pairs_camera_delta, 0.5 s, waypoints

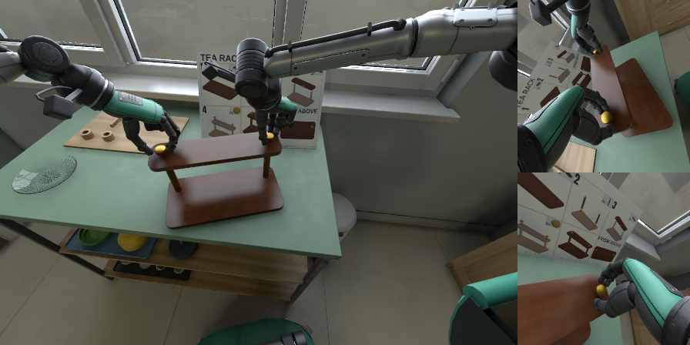R 27 -96 514, -2 67 74, 50 -64 58, 32, tips 15 23 125, 24 71 125, 6 70 125, -10 40 61, -22 40 55. L -233 -58 473, -5 66 75, -91 28 -31, 29, tips 16 -25 124, 24 -70 125, 6 -69 125, -10 -42 58, -22 -41 52. Base. Head -11 41. Camera 494, 3 -67 -75

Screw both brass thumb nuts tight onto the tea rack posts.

R: position x=+2 y=-1 z=+1 rotation rx=+1.2 ry=-33.8 rz=-37.3 thumb thumb_x=+0 thumb_y=+0 thumb_z=+0 index index_x=+0 index_y=+0 index_z=+0 middle middle_x=+0 middle_y=+0 middle_z=+0 ring ring_x=+0 ring_y=+0 ring_z=+5 little little_x=+1 little_y=+0 little_z=+4 | L: position x=+3 y=+0 z=-1 rotation rx=+2.3 ry=-33.2 rz=-38.6 grip=+1 thumb thumb_x=-1 thumb_y=+1 thumb_z=+0 index index_x=+0 index_y=+0 index_z=+0 middle middle_x=+0 middle_y=+0 middle_z=+0 ring ring_x=+0 ring_y=+1 ring_z=+7 little little_x=+0 little_y=+1 little_z=+6 | base forward=+0 left=+0 turn_left=+0.0
